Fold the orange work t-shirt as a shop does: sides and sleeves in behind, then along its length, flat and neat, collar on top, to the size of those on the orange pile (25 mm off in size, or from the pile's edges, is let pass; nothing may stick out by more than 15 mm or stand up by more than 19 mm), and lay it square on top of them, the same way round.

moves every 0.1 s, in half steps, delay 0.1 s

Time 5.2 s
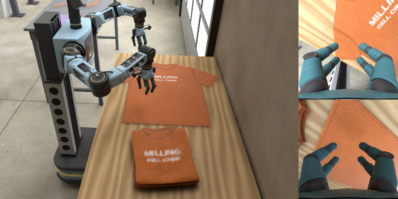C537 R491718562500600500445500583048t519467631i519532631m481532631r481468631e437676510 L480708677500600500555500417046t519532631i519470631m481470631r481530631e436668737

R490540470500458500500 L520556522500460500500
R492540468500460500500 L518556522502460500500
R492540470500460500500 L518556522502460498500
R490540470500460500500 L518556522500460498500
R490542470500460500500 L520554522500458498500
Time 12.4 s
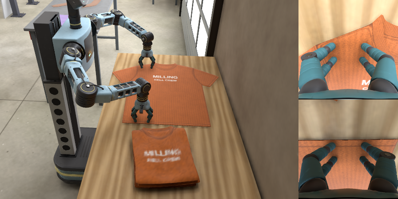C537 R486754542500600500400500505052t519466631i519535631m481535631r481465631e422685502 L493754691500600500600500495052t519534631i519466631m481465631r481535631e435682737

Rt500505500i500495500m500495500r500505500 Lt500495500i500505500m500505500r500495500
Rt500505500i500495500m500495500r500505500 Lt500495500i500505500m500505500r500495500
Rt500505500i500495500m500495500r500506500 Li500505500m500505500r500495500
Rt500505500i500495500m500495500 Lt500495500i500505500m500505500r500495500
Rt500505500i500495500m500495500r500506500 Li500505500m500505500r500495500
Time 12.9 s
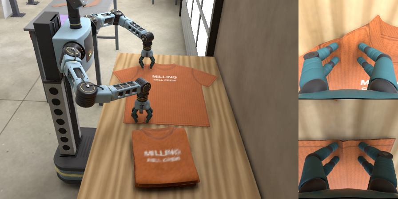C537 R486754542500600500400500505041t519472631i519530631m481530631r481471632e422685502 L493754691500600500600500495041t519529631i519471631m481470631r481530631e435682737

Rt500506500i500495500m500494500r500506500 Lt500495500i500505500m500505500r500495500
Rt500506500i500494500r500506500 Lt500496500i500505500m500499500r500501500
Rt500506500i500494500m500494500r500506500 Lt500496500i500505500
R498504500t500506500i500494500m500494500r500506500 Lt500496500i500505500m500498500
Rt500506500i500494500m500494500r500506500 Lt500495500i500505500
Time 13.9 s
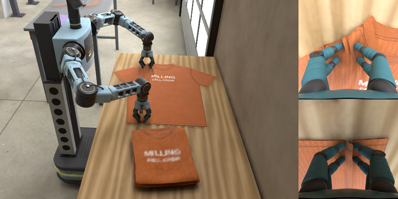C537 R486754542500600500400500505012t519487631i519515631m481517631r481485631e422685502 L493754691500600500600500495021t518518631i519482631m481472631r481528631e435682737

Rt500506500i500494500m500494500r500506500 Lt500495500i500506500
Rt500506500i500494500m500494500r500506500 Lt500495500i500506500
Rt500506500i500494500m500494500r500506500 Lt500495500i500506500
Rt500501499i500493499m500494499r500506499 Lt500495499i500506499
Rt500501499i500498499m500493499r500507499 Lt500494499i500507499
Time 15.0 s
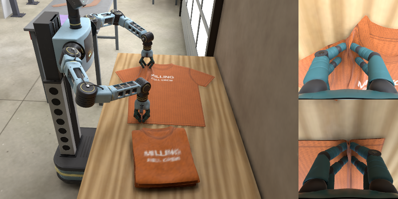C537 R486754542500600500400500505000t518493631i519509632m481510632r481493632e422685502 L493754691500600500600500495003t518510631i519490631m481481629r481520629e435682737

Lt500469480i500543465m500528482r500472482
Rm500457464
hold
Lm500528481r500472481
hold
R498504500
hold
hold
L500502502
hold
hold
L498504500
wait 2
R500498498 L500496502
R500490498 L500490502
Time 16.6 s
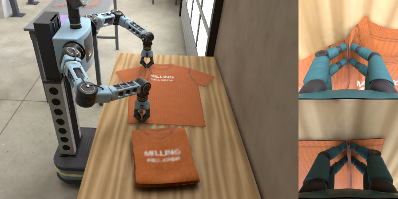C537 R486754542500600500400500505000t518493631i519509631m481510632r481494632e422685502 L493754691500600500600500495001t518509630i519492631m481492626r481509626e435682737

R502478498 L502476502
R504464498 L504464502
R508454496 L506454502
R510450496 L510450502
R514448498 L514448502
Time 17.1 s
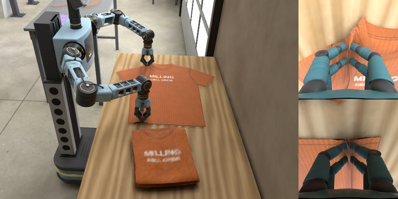C537 R487749542500600500400500505000t518493631i519509631m481510632r481494632e422684501 L494749691500600500600500495001t518509630i519492631m481492626r481509626e434681738

R518448498 L518448502
R520448498 L518450500
R522450496 L522448500
R524450496 L524450500
R526450496 L526450500
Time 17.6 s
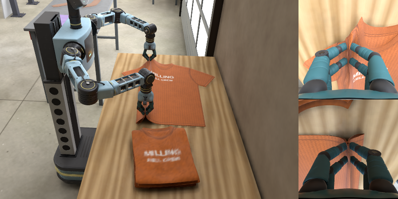C537 R491738541500600500400500505000t518493631i519509631m481510632r481494632e425682502 L498739692500600500600500495001t518509630i519492631m481492626r481509626e436678737

R528452498 L528452500
R530454498 L530452498
R534454498 L534452500
R536454498 L536454498
R534458498t501531478 L536458500
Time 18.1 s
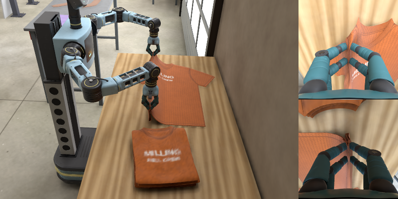C537 R497729540500600500400500505000t518493631i519509631m481510632r481494632e430680505 L504729691500600500600500495001t518509630i519492631m481492626r481509626e440676734

R532464498 L532464498
R526472498 L526470498
R518478498 L520478500
R510486500
hold
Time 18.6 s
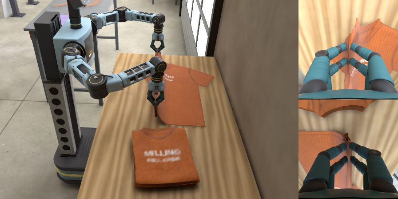C537 R504722540500600500400500505000t518493631i519509631m481510632r481494632e435678508 L511722691499600500600501495001t518509630i519492631m481492626r481509626e445674730

L500496500
hold
L498498500
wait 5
R502494498 L502494500
R508486498 L508486500
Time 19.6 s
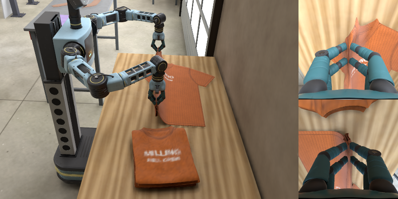C537 R505721540500600500400500505000t518493631i519509631m481510632r481494632e435677509 L512721691500600500600500495001t518509630i519492631m481492626r481509626e446673729

R516476498 L516476500
R524470498 L524470500
R530462498 L530464500
R532458498 L532458498
R534454496 L534454498
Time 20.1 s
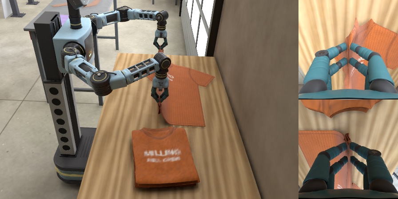C537 R509716540500600500400500505000t518493631i519509631m481510632r481494632e439676511 L517716691499600500600501495001t518509630i519492631m481492626r481509626e449672726

R534454496 L534454500
R536454496 L536454500
R536454498 L536454500
R536454498 L536454498
R536454498 L536454498
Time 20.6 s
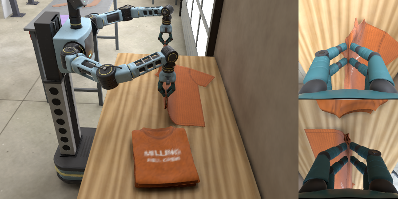C537 R517706539500600500400500505000t518493631i519509631m481510632r481494632e445671518 L525706691499600499600501495001t518509630i519492631m481492626r481509626e454668719

R534454496 L536454498
R534454496 L534454498
R532456496 L532456498
R530460498 L530460500
R524468498 L524468500
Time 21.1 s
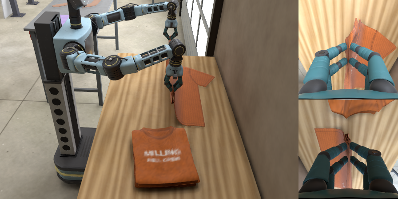C537 R525697538499600500400499505000t518493631i519509631m481510632r481494632e452665528 L533697691499600499600501495001t518509630i519492631m481492626r481509626e460662708

R516476500 L516476500
R508486500
L500492500502500498500
hold
hold
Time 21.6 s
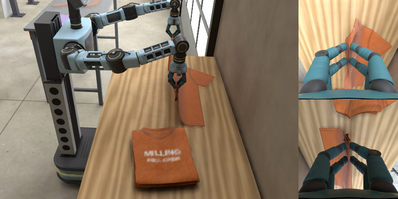C537 R529694538500600500400500505000t518493631i519509631m481510632r481494632e455660536 L536693691500600500600500495001t518509630i519492631m481492626r481509626e462659700

hold
hold
hold
hold
hold
hold
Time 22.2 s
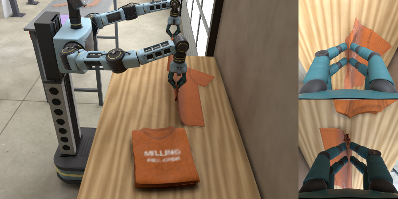C537 R529694538500600500400500505000t518493631i519509631m481510632r481494632e455660536 L536693691500600500600500495001t518509630i519492631m481492626r481509626e462658700

hold
hold
R494498500
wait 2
R492508500 L492508502500500498500
R488518500500500498500 L488518502
R480530500500500496500 L480530502500500496500
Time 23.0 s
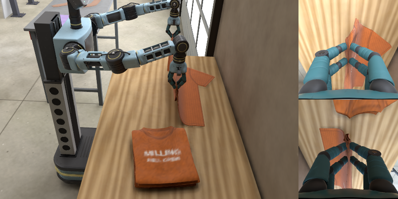C537 R529694538500600500400500505000t518493631i519509631m481510632r481494632e455660536 L536694691500600500600500495001t518509630i519492631m481492626r481509626e462659700

R472538502500500494500 L472538502500500494500
R460542502500500494500 L460540504498500492500
R450540501500500492500 L448540503498500492500
R440536501500500492500 L442536503498500494500
R436534501 L436534503498500494500
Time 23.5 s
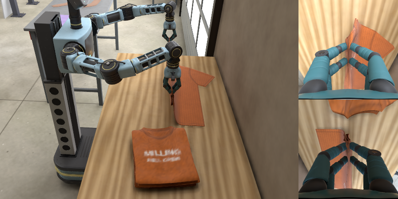C537 R522702539505600499400505505000t518493631i519509631m481510632r481493632e449667523 L530702691505600500600495495001t518509630i519492631m481492626r481509626e457665714

R436534501502500494500 L438534503498500494500e455516561
R440536501502500494500 L438536503498500494500
R440536501500500494500 L440538503498500494500
R440538503500500494500 L440538503498500494500
R444536503500500494500 L442536503498500494500
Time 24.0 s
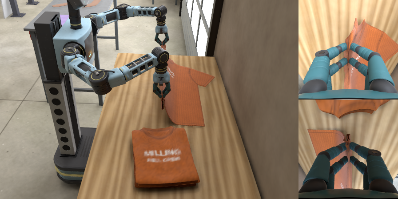C537 R510710539510599499401510505000t518493631i519509631m481510631r481493632e438674511 L518709691510599500599490495001t518509631i519492630m481492626r481509626e447669728

R448534503 L448534503500500494500
R456528501502500496500 L458528501
R466522500 L468522502500500498500
R480514500 L480514502
hold
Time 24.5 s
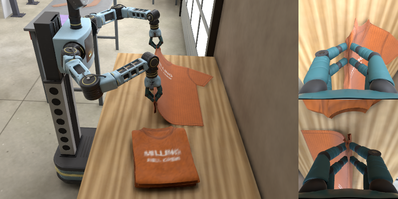C537 R501716540514599499401514505000t518493631i519509631m481509631r481493632e428677503 L509716692514599500599486495001t518510631i519492630m481492626r481509626e439672735

R496502500500500500500 L494502502
hold
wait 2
L498498500500500498500
hold
hold
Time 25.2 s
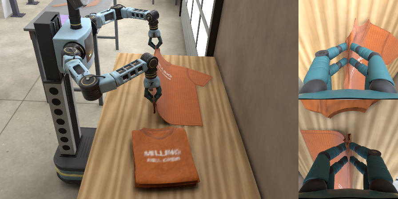C537 R501716540514599500401514505000t518493631i519509631m481509631r481493632e428677503 L508716692514599500599486495001t518510631i519492630m481492626r481509626e438672736

R490502500 L492502502
R482508500500500498500 L484508502
R472516500 L472516502500500498500
R462522502500500496500e470496484 L462522502
R452530501 L452528503500500496500
R444534503500500496500 L444536503500500496500
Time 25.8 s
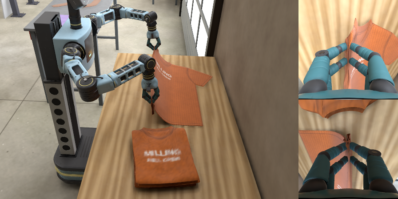C537 R498719540515599499401515505000t518493631i519509631m481509631r481493632e424677501 L505719692515599499599485495001t518510631i519492630m481492626r481509626e435673738

R440538503500500496500 L440540503500500496500
R440542503500500496500 L438542503498500496500
R440544501500500496500 L440544503498500496500
R440546501500500496500 L440546503498500496500
R440546501500498496500 L442548503500500496500
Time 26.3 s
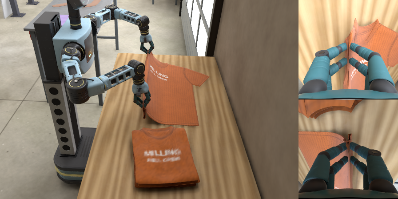C537 R486727541518598499402518505000t518493631i519508631m481509631r481493632e414677497 L494727693518598499598482495001t518510631i519492630m481492626r481509626e425675743

R442548503500498496500 L442548503500500496500
R442548501500500496500 L442548503500500496500
R444548501500500496500 L442548503500500496500
R442548501500500496500 L442548503500500496500r500471480
R442548503500500496500 L442548503500500496500
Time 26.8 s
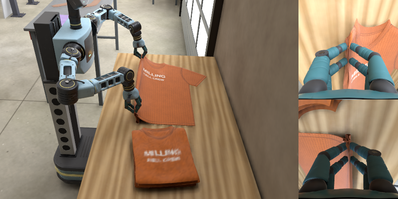C537 R475737541521598499402521505000t518493631i519508631m481509631r481493632e403676494 L482737693522598499598478496001t518510631i519492630m481492626r481509626e415676747

R442548503500500494500 L444548503500500496500
R444546501 L444546503500500496500
R448542501500500496500 L448542503500502496500i500542465
R454536501 L454536503500502496500
R464528502500500498500 L464528502
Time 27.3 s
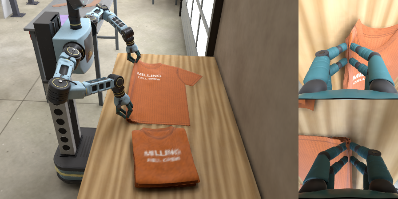C537 R463747541524597499403524505000t518493631i519508631m481509631r481493632e394674494 L471747694525597499597475495001t518510631i519492630m481492626r481509627e407675748

R474520502500500498500 L474520502498500498500t500468479
R484512502 L484512500
R490506500
hold
hold
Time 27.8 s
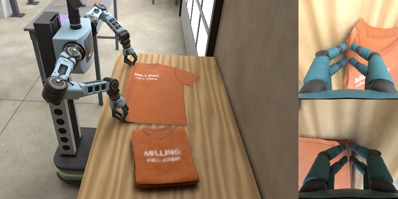C537 R458751542526597499403526505000t518493631i519508631m481509631r481493632e391673494 L466751694526597498596474495001t518510631i519493630m481492626r481509627e403674749

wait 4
R498500502t501529480i500459467m500459467r500541465 L498500500t500470481i500541467m500526482r500473481
Rt501514490i500475483m500475483r500524482 L498500498t500485491i500524484m500513493r500486493
R496500504t500487499i500507498m500506497r500492497 L496500496t500511500i500492499m500488503r500511503
R496498506t500472500i500527500m500526500r500472499 L494498496t500526501i500472501m500473505r500526505
R494498504t500469501i500532501m500530501r500468500 L492498496t500528500i500468500m500469504r500530504
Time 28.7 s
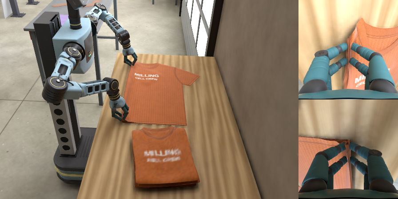C537 R458751542526597499403526505004t518488630i519509629m481511629r481491630e391674493 L466752693526597498596474495007t518514630i519491630m481489627r481512627e403675749

R492498504i500527501m500526501 L492498498t500522500i500473501m500476503r500523503
Rt500492500i500512500m500512500r500488500 L492498500t500507499i500488499m500490500r500510500
R492498500i500503500m500503500r500497500 L492498500i500497500m500498500r500502500
R494496500t500502500i500499500 L492496500t500498500i500501500
R494494500m500499500 L494494500
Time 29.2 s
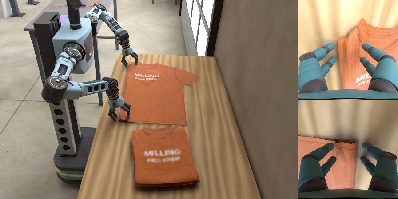C537 R457751543526597499403526505059t518462631i519537631m481537631r481463631e391673494 L465751693526597498596474495059t518538631i519462631m481463631r481537631e403674749

L496492502
R498496500 L498492502
hold
hold
hold
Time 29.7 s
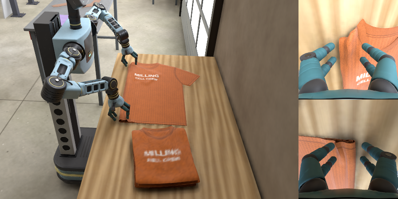C537 R457751543526597499403526505057t518463631i519537631m481537631r481463631e390673494 L464750693526597498596474495057t518537631i519463631m481463631r481537631e402674749

R502492500500500506500 L502492500502500506500
R506484500500500514500 L506484498502500514500
R512474500502500522500 L514474498502498524500
R518466498502500530500 L520468498502498530500
R526464500502500534500 L528464498502500534500
R534464500502500532500 L536466496502500532500
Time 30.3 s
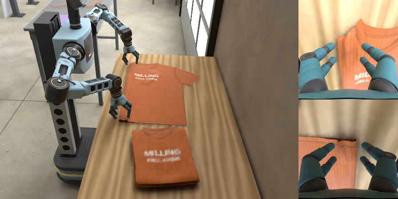C537 R458747543515599499401515505057t518463631i519537631m481537631r481463631e395675494 L466747693515599499599485496057t518537631i519463631m481463631r481537631e407675748

R544468501502500522500 L546468495502500524500
R552472499 L556472495e564500483
R560476499500500504500 L562476497500500504500
R566480497 L568480497
R572482497 L572484497
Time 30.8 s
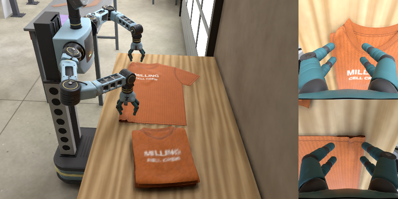C537 R469740542500600500400500505057t518463631i519536631m481537631r481463631e410679496 L477740692499600500600501496057t518537631i519463631m481463631r481537631e423676744

R574486497 L576486497
R576490497 L576490497
R574492497e558506525 L574492497
R572494497 L572496497
R570498497 L570500495
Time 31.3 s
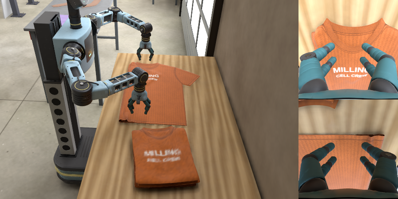C537 R483738542499600500400499505057t518463631i519536631m481537631r481463631e419681500 L491738692499600500600501496057t518537631i519463631m481463631r481537631e432677740

R568502497 L570504495
R568506497 L568506497
R568508497 L568508497
R568512497 L568510497
R568514495 L568514497
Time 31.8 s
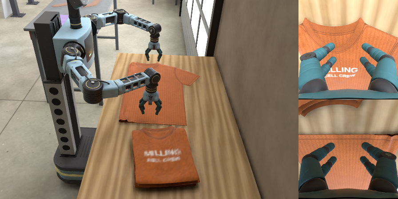C537 R498739541499600500400499505057t518463631i519536631m481537631r481463631e430683506 L506739691499600500600501495057t518537631i519463631m481463631r481537631e442679732

R566518495 L568518497
R564520497 L566520497
R560522497 L562522497
R552520497 L554520497
R544518497 L544518497
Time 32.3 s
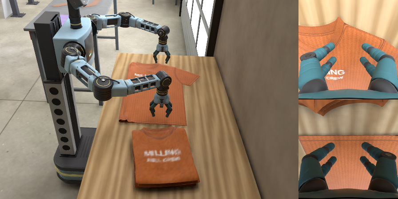C537 R512743540499600501400499505057t518463631i519536631m481537631r481463631e440684514 L521743690499600500600501496057t518537631i519463631m481463631r481537631e452681722

R534514498 L534514498
R524510498 L524512500
R514506498 L514506500
hold
R500500500 L500500500
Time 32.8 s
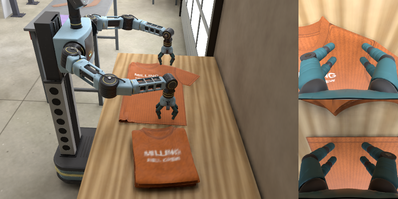C537 R520746540499600500400499505057t518463631i519536631m481537631r481463631e445685520 L528746690499600500600501496057t518537631i519463631m481463631r481537631e456682715

hold
hold
hold
R498508502 L496508498
R498518506 L496518498500502498500
R498524506 L496524498
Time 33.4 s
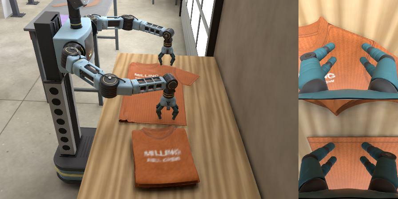C537 R520746540500600500400500505057t518463631i519536631m481537631r481463631e446686521 L529746690500600500600500496057t518537631i519463631m481463631r481537631e456682715

R498526504 L498526500
R498524502 L498522500500500500500
R498520500 L498520500
R498514500 L498514500
R498510500 L498512500
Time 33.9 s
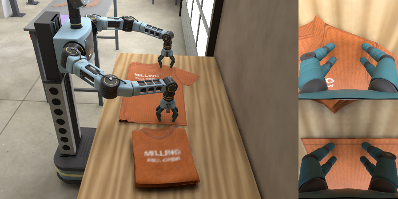C537 R520751541500600500400500505057t518463631i519536631m481537631r481463631e446688522 L529751690500600500600500495057t518537631i519463631m481463631r481537631e456684714

R498508500 L498508500
R498506500 L498506500
hold
hold
L496500500
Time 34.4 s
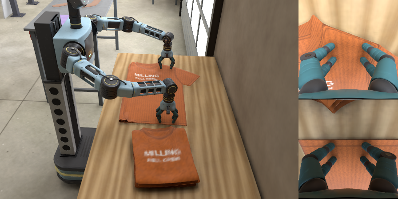C537 R520753540500600500400500505057t518463631i519536631m481537631r481463631e446688522 L529753689500600500600500495057t518537631i519463631m481463631r481537631e456685713

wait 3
R496500500
R496502500 L498500500
L498504500
R498504500
R498504502 L498506500
R498504502
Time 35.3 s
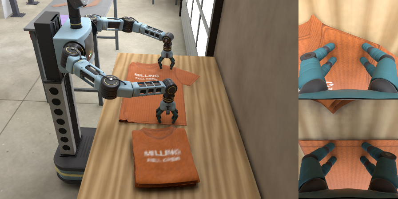C537 R520754540500600500400500505057t518463631i519536631m481537631r481463631e446689522 L529754689500600500600500495057t518537631i519463631m481463631r481537631e456685713

hold
R498504500
Rt501501500
Rr500501500 Li500500501
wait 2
Rt500505500i500495500m500495500r500505500 L496504500t500495500i500505500m500505500r500495500
R494504500 L494504500
